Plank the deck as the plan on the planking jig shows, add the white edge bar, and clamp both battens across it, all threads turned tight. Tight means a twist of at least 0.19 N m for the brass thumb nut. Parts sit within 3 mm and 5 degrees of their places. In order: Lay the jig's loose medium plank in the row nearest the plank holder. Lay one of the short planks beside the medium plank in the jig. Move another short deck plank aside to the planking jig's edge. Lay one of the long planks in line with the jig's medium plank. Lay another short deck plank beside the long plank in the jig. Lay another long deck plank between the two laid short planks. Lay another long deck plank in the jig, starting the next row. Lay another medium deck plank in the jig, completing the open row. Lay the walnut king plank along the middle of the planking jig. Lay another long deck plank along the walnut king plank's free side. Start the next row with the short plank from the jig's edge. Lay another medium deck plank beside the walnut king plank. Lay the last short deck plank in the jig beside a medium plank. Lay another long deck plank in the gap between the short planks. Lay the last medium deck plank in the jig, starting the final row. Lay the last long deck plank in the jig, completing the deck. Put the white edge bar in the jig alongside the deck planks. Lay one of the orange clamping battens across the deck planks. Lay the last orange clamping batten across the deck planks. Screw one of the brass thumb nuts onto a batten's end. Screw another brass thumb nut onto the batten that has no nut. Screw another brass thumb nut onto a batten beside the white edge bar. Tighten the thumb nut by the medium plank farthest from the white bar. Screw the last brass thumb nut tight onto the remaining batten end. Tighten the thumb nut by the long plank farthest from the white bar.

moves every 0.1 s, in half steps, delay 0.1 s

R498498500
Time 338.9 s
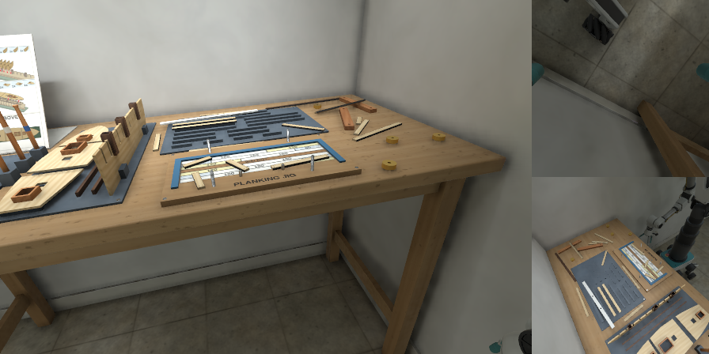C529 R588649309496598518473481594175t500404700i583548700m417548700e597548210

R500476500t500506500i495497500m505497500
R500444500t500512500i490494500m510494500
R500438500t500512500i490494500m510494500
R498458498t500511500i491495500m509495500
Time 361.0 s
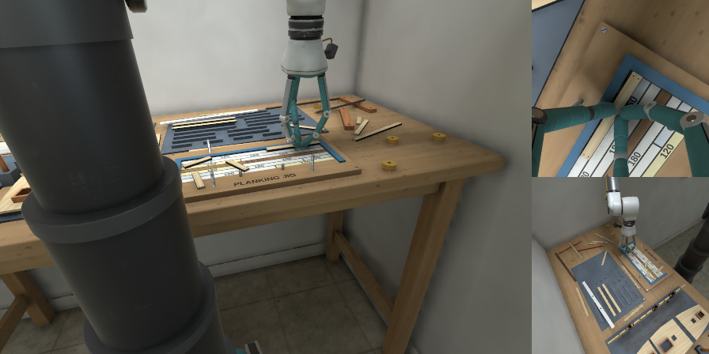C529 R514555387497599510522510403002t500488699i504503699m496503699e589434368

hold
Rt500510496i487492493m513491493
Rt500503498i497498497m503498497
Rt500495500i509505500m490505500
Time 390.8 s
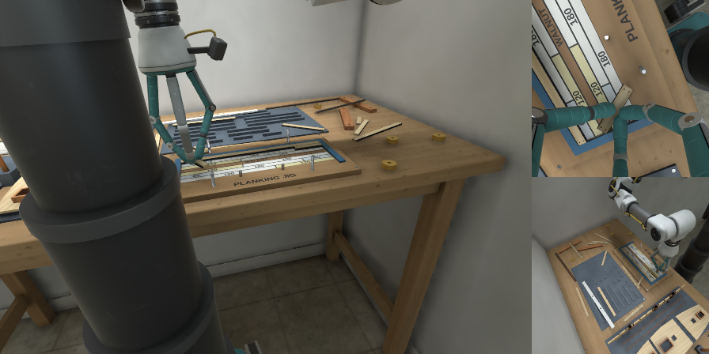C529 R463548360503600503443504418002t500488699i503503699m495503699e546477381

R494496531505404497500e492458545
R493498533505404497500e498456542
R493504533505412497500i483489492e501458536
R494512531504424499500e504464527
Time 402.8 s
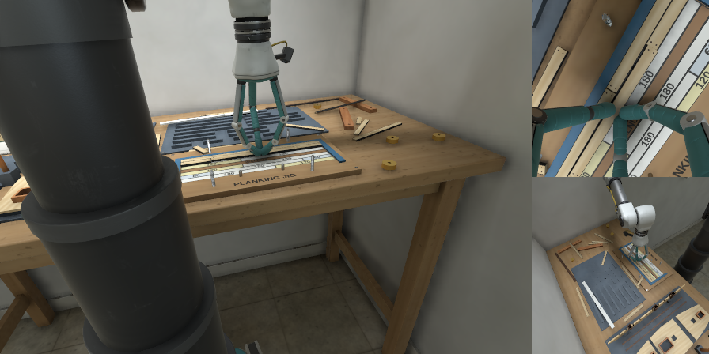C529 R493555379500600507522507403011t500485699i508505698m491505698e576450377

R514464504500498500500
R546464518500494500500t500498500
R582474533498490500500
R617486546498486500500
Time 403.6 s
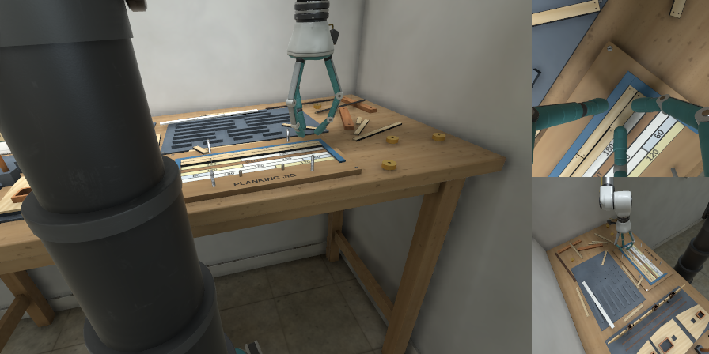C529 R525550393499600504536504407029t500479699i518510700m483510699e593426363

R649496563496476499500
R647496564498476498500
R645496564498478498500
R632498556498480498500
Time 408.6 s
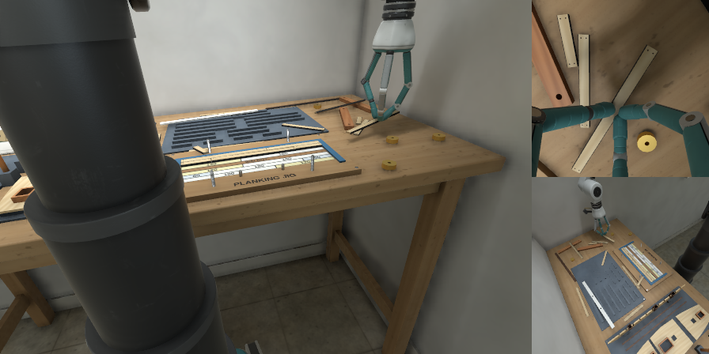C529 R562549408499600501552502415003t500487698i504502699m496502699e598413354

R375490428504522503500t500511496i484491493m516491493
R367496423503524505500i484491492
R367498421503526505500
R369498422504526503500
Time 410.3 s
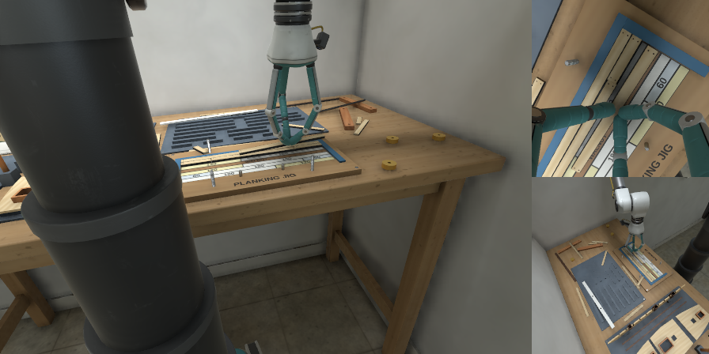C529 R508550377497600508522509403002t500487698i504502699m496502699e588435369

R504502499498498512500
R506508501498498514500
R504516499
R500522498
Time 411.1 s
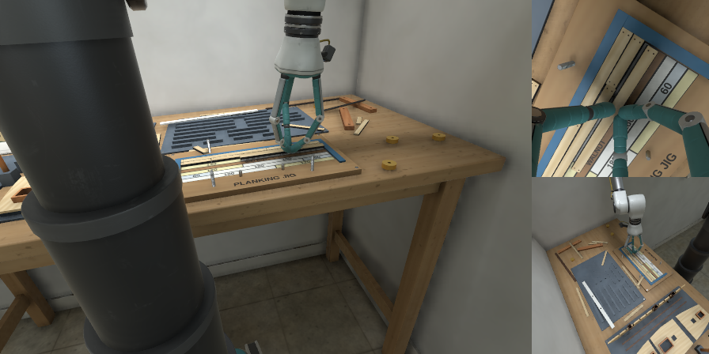C529 R508555378490599507522509403002t500487698i504502699m496502699e590434367

R502500502
R497498504
hold
hold
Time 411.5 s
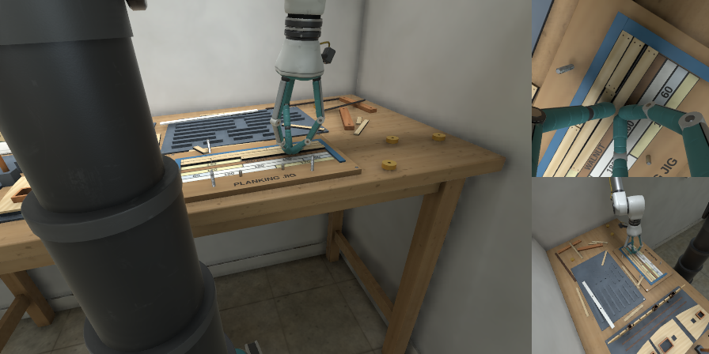C529 R509555379491599507522509403002t500487698i504502699m496502699e589435367

hold
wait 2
R500498498
hold
hold
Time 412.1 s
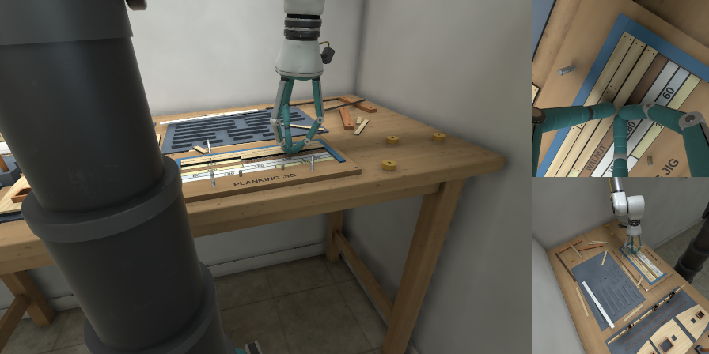C529 R509555379491599507522509403002t500487698i504502699m496503699e589434367

R500500498
hold
Rt500509497i488492494m512493494
R500498498t500502499i499499497m501499497
Rt500494501i511506500m490506500
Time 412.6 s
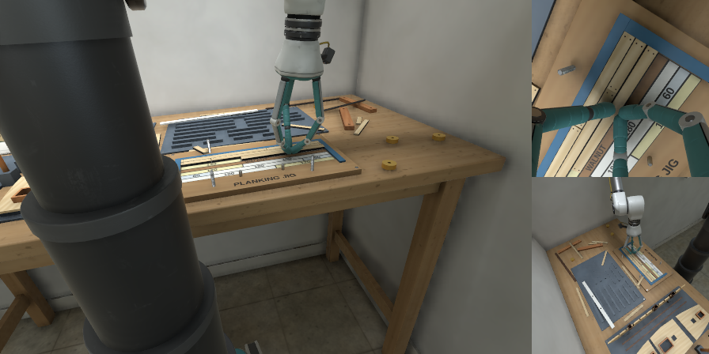C529 R509555379491599507522509403003t500487698i504503698m495503698e589434367

R501496496t500492501i514508501m487508501
R500486498t500492502
R500470502500502500500t500497501
R505450521500512498500
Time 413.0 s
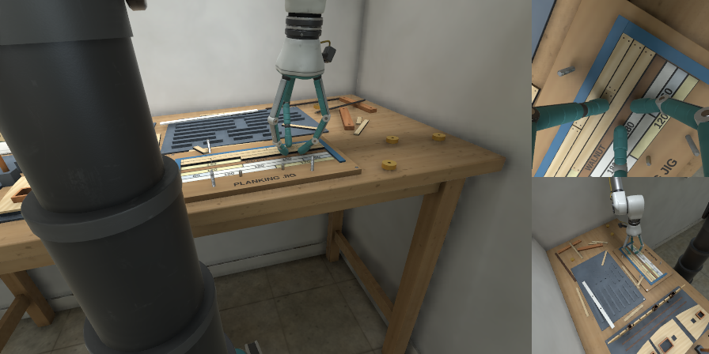C529 R509553379491599507522509403029t500479700i517510699m483510699e590433366

R510434544498524498500
R516442579495542495500
R523464612493558495500
R528484633491568495500
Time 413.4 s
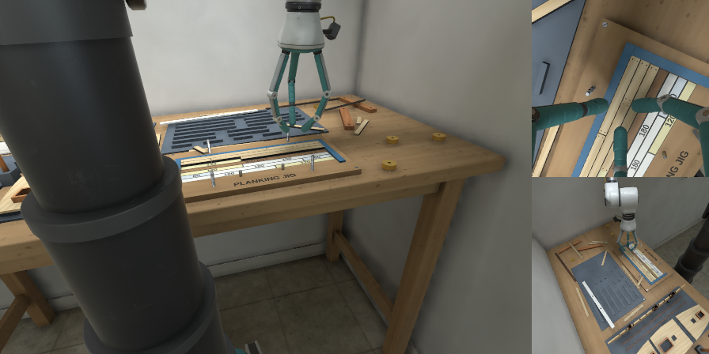C529 R512544391495600506500506400029t500479700i518510699m482510699e591429367

R531494643491574495500e479512534
R531504631493568495500
R525516612494556497500
R517528581496538497500
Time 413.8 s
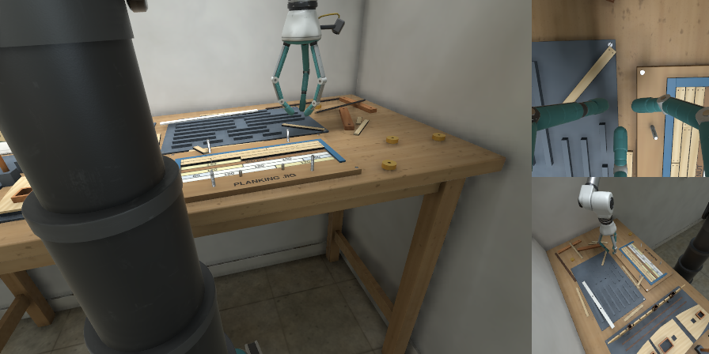C529 R518545415499600502460501408029t500479700i518510699m482510699e586432373

R511536552498524498500
R506530527
R503516510500506500500
hold
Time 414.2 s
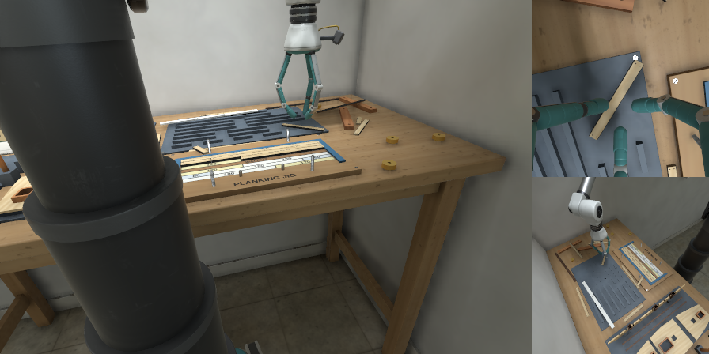C529 R520551422500600500450500413029t500479700i518510699m482510699e583436376

hold
hold
R496506497
R496516497
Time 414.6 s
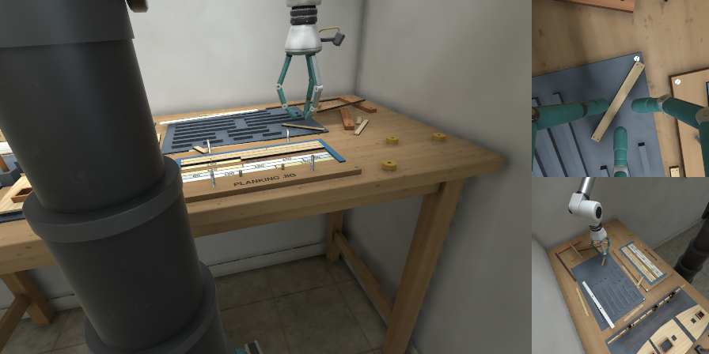C529 R520551423500600500450500413029t500479700i518510699m482510699e583436376

R497524495
R496524497
R498522498
R498518498
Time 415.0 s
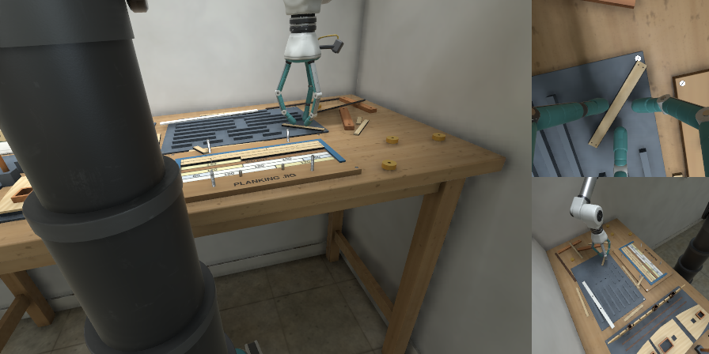C529 R519556423500600500450500413029t500479700i518510699m482510699e582439377

R499514496
R499508496
hold
R498500498
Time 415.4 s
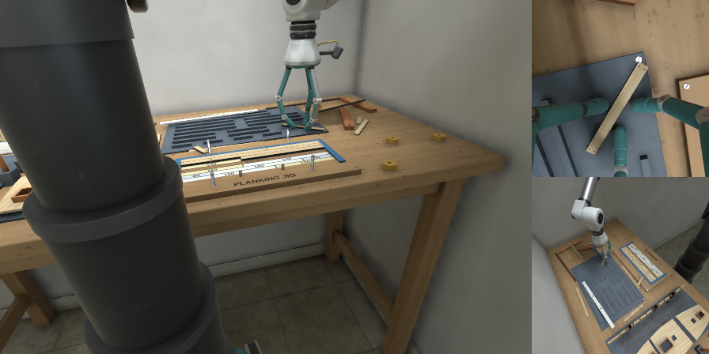C529 R520558422500600500450500413029t500479700i518510699m482510699e581440377

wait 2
Rt500505500i496498500m503498500
hold
Rt500506500i496498500m504498500
Rt500505500i496498500m503498500
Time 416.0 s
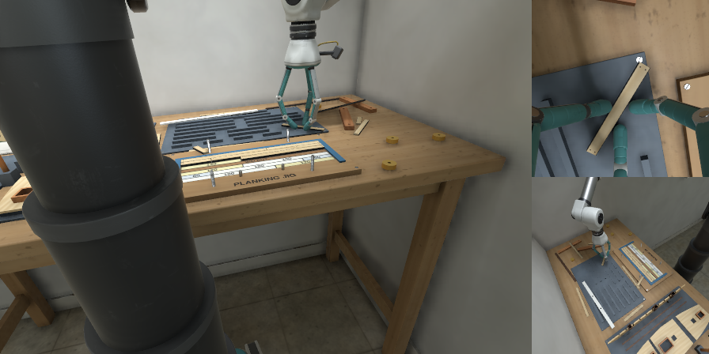C529 R520558422500600500450500413020t500484700i514508699m485509699e581440377

Rt500505500i496498500m503498500
Rt500501499i496497500m504498500
Rt500500499i496497500m504498500
Ri496497500m504497500
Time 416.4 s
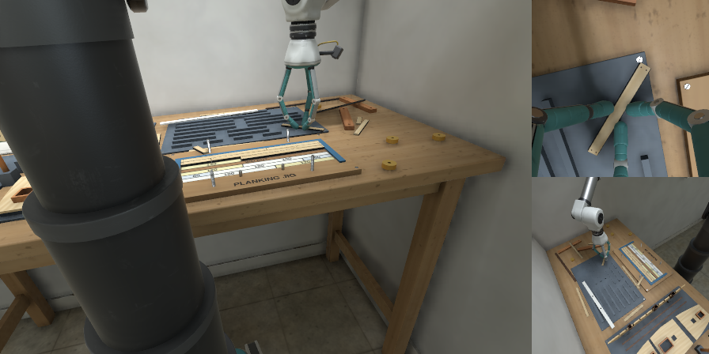C529 R519558422500600500450500413015t500484699i510507699m489507699e581440377

Ri496497500m504497500
Rt500501500i496497500m504497500
Rt500501500i495496500m504497500
Rm504496500
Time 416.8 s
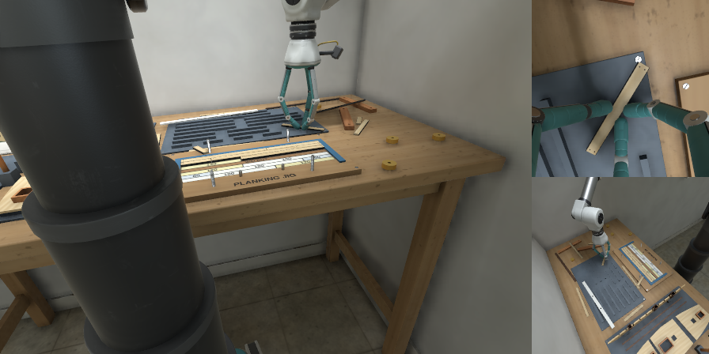C529 R519558422500600500450500413010t500483700i507505700m493505700e581440377

Rt500501500i495496500m505496500
Rt500505498i495496497m505496497
Rt500509497i491494495m509494495
hold
R499490496t500508498i491494497
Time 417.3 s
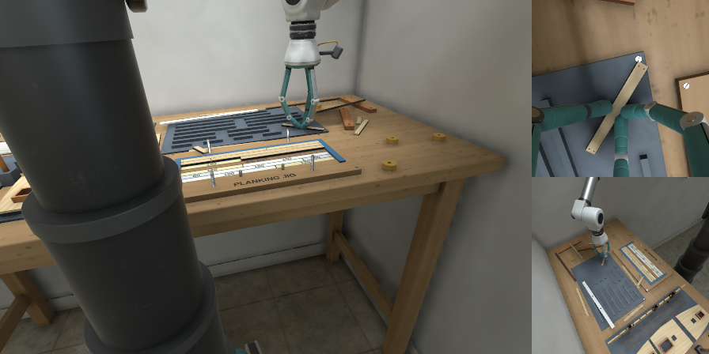C529 R519558422500600500450500413006t500484699i505504699m496504699e581440377

R497472494502498500500
R486450484502494498500t500506498i490494496m509494496
R470424470502486498500t500508498i489494495m511494496
R447424444501478496500t500509497i488493494m512493495
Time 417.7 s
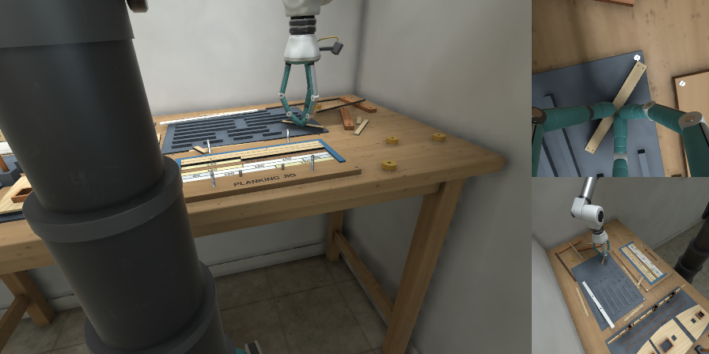C529 R518552421500600501452501412003t500487699i504502699m495502699e583437376

R421446417501468496500t500510497i486492494m514492494
R401472396503460494500t500511496i485491493m515492493e477518523
R392490386503454494500t500512496i484491492m516491492e463532533
R391494384505450495500e450544540
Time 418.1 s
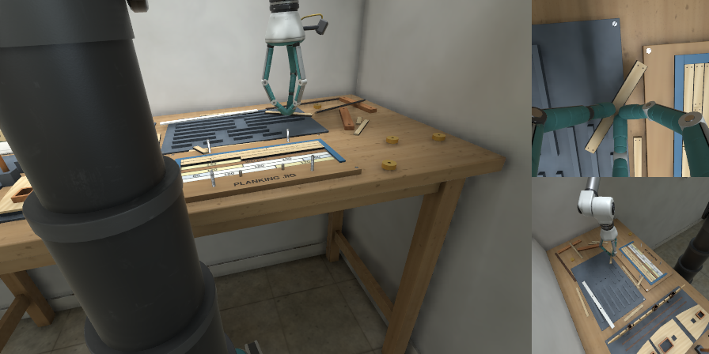C529 R505544407502600503470503405002t500487698i504503699m496503699e580439379

R389498382505450497500e440554542
R391498382505450497500
R393498384505452497500i484490492
R399502393505458497500
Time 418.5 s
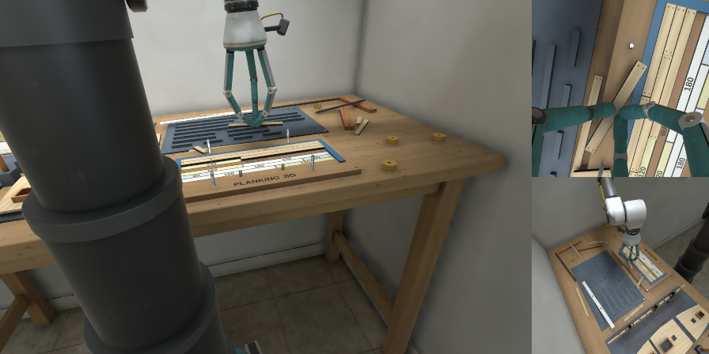C529 R486544387503600507501507400002t500487699i504503699m496503699e566450388

R412508405502468498500
R431518426502478498500
R454528449502486498500
R476528470500492500500
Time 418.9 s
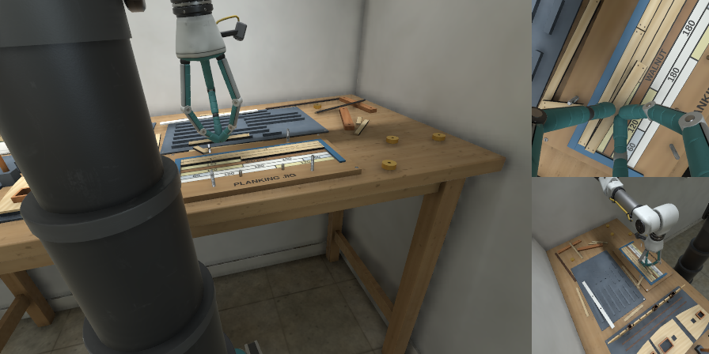C529 R471546371503599510520509402002t500487699i504503699m496503699e551462391

R490518486500496500500
hold
hold
hold
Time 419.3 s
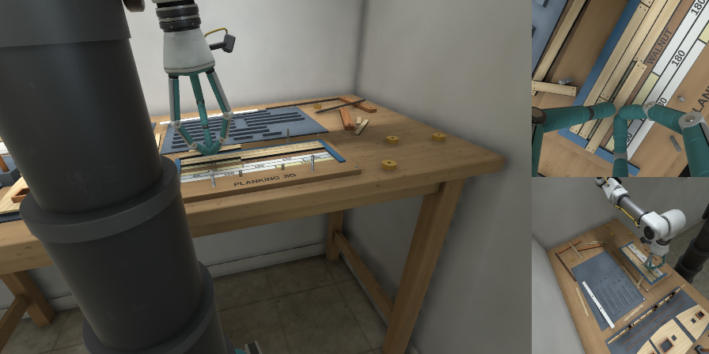C529 R469549369503599510522509403002t500487699i504503699m496503699e550464391

R498510498498500498500
R496522497499500494500
R496528497
R496524497
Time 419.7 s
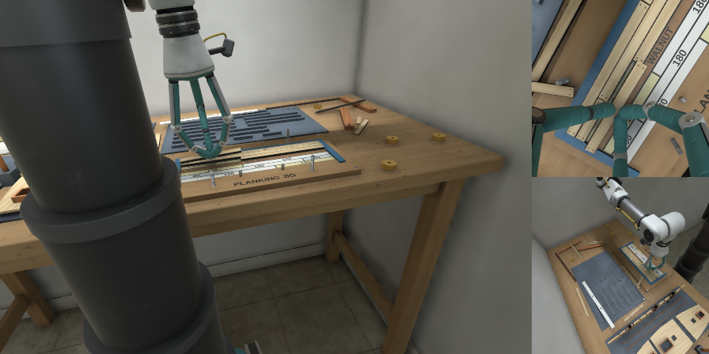C529 R469552369506599509523508403002t500487699i504503699m496503699e548466391

R494514497
R494506497e499496504
R496504499499500506500
R500504500497500510500
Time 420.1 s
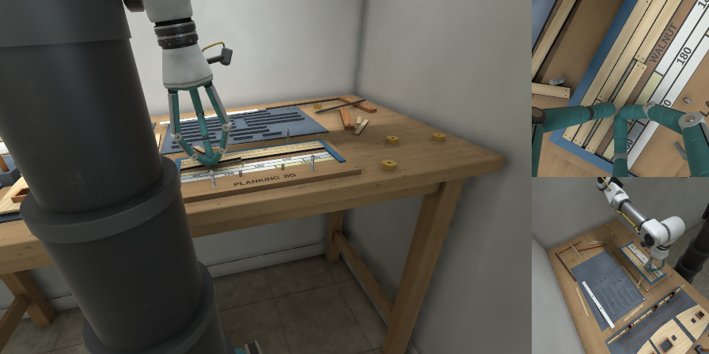C529 R469555369505599509523508403002t500487699i504503699m496503699e547466391

R502504502497500510500
R499502504
hold
hold
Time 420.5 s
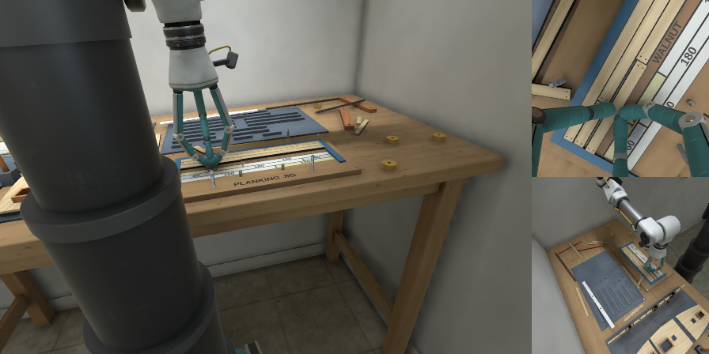C529 R469555370501600507522507403002t500487699i504503699m496503699e551465390

hold
R498498498
Rt500507497i491494495m509495495
Rt500499500i504502499m496502499
R498494498t500493501i513507500m487507501
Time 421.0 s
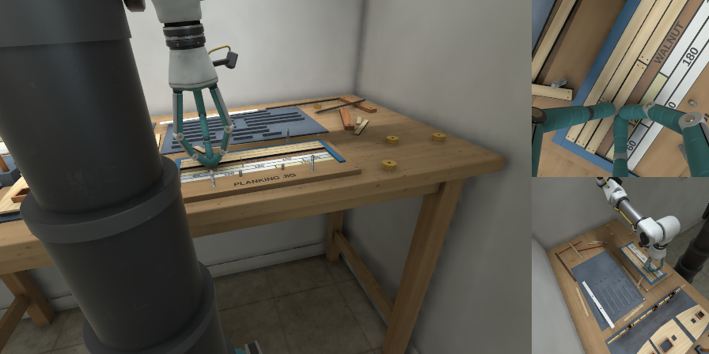C529 R469555370501600507522507403003t500487698i504503699m496503698e551465390

R502480500t500491501i513508501m487507501
R507466511t500492501
R525464538502500500500t500498500
R543472570502498500500
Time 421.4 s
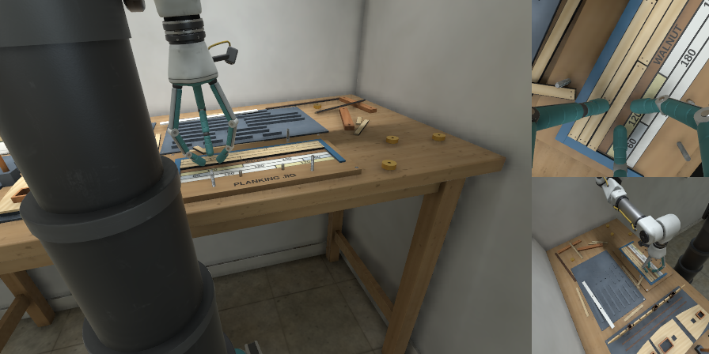C529 R469552371501600508522507403029t500478699i517510699m483510699e553462390

R561484599502498502500i501500500
R572492621502496502500
R579496630504496503500
R581496632504496503500e566430477
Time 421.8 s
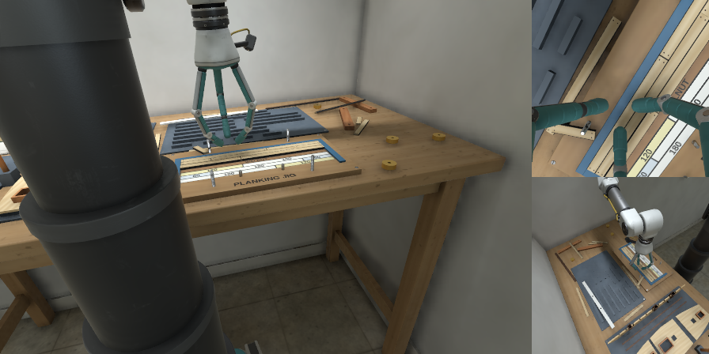C529 R480549389500600508524508403029t500479699i518511699m482510699e566450388

R581498632504496503500
R581498632504496503500
R581498632506494503500
R581496632506494503500
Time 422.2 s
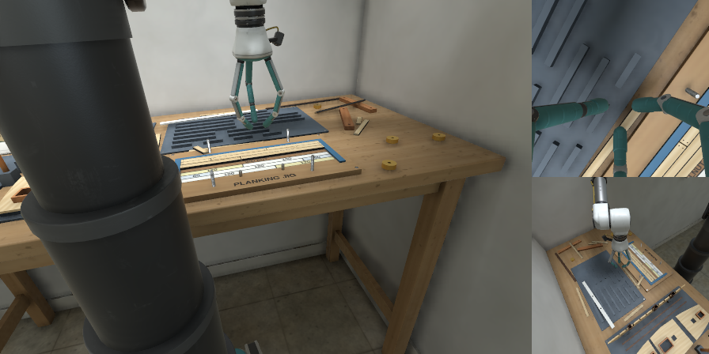C529 R494549413498599510526510404029t500479699i518511699m482510699e575441384

R581496632506494503500
R581496634506496503500
R581498632506496503500
R581498632506494503500
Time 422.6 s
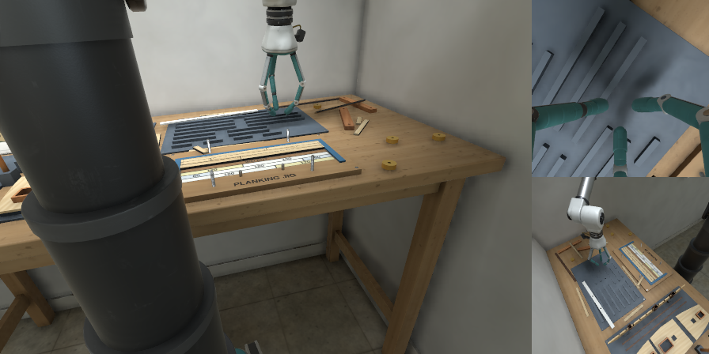C529 R508549438496599512529513405029t500479699i518511699m482510699e577438383

R581496632
R579496630504494503500
R577496630506496503500
R578498626506496503500
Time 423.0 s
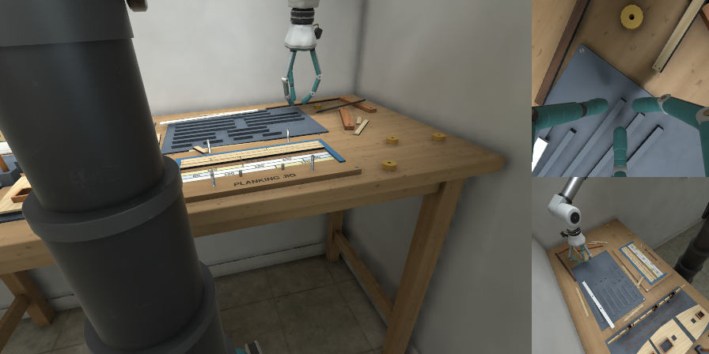C529 R523549462494599514532515406029t500479699i518511699m482510699e573439386

R571498615
R561498599504498501500
R543506572
R528514548
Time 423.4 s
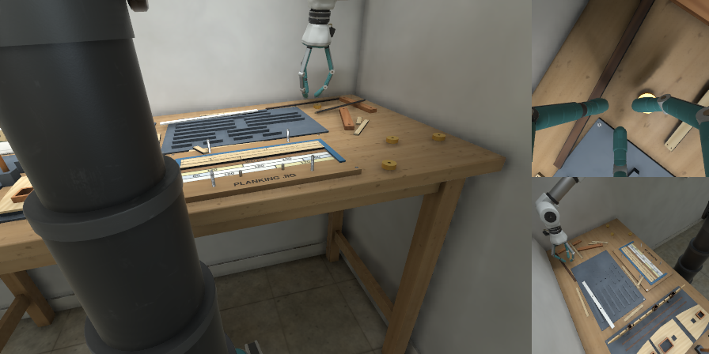C529 R535550482492599515533517407029t500479699i518511699m482510699e564444392

R513512522
hold
R500498498
hold
